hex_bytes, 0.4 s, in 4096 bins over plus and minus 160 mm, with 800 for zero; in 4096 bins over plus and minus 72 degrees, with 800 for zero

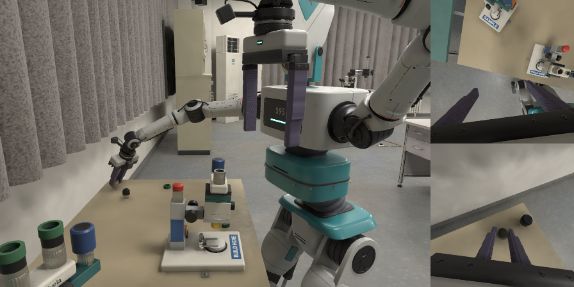R -474 509 1336, -45 85 29, 54 0 84, 31. L 96 107 533, 0 100 0, -38 0 92, 128. Base. Camera 1284, 0 24 97, 100 0 0

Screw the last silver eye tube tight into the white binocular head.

7436253A68D17FC698FF2800800800800800800000800800800
